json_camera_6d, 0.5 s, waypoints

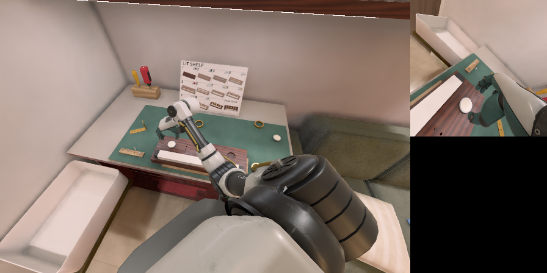R -180 3 746, -4 61 79, -100 -6 -1, 55, tips 15 12 124, 24 81 126, 7 81 126, -10 40 66, -22 39 60. Base. Head -38 52. Camera 711, 0 -61 -79
{"arm": {"position": [-0.180, 0.003, 0.746], "rotation": [-0.045, 0.793, -0.608, -0.998, -0.063, -0.007], "gripper": 0.055, "thumb": [0.015, 0.012, 0.124], "index": [0.024, 0.081, 0.126], "middle": [0.007, 0.081, 0.126], "ring": [-0.010, 0.040, 0.066], "little": [-0.022, 0.039, 0.060]}, "base": [0.000, 0.000, 0.000], "head": [-0.662, 0.907]}

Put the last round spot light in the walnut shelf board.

{"arm": {"position": [-0.179, 0.000, 0.741], "rotation": [-0.045, 0.791, -0.610, -0.998, -0.061, -0.006], "gripper": 0.055, "thumb": [0.015, 0.012, 0.124], "index": [0.024, 0.082, 0.126], "middle": [0.007, 0.082, 0.126], "ring": [-0.010, 0.040, 0.066], "little": [-0.021, 0.039, 0.060]}, "base": [0.000, 0.000, -0.006], "head": [-0.660, 0.907]}
